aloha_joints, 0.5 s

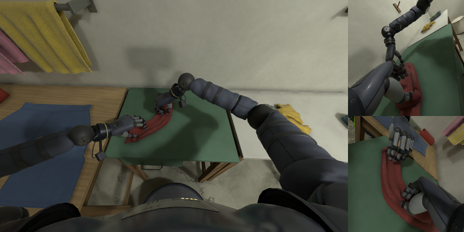R joints 61 21 -70 83 82 -63 -34, 530 22 818, 0 0 -100, 7 100 0, 10, tips 15 37 124, 21 61 125, 4 61 125, -12 57 122, -28 60 110. L joints 40 73 -72 126 72 -14 -13, 414 144 831, 22 -35 -91, -48 78 -41, 45, tips 15 -17 125, 21 -77 125, 4 -77 125, -13 -78 121, -28 -79 109. Torso joints 641. Base. Head -3 54. Camera 122 -5 1343, 59 -3 -81, -6 -100 0
[0.703, 1.266, -1.253, 2.199, 1.257, -0.243, -0.222, 0.47, 0.015, -0.017, 0.125, 0.021, -0.077, 0.125, 0.004, -0.077, 0.125, -0.013, -0.078, 0.121, -0.028, -0.079, 0.109, 1.072, 0.374, -1.223, 1.449, 1.436, -1.100, -0.599, 0.10, 0.015, 0.037, 0.124, 0.021, 0.061, 0.125, 0.004, 0.061, 0.125, -0.012, 0.057, 0.122, -0.028, 0.060, 0.110, 0.641, 0.000, 0.000, 0.000, -0.060, 0.942]

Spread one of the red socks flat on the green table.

[0.724, 1.289, -1.230, 2.235, 1.256, -0.300, -0.179, 0.72, 0.016, 0.002, 0.124, 0.021, -0.083, 0.125, 0.004, -0.083, 0.125, -0.013, -0.084, 0.121, -0.027, -0.086, 0.109, 1.088, 0.394, -1.207, 1.491, 1.437, -1.116, -0.554, 0.26, 0.015, 0.027, 0.125, 0.021, 0.066, 0.125, 0.004, 0.066, 0.125, -0.012, 0.065, 0.122, -0.027, 0.066, 0.110, 0.641, 0.000, 0.000, 0.000, -0.057, 0.939]
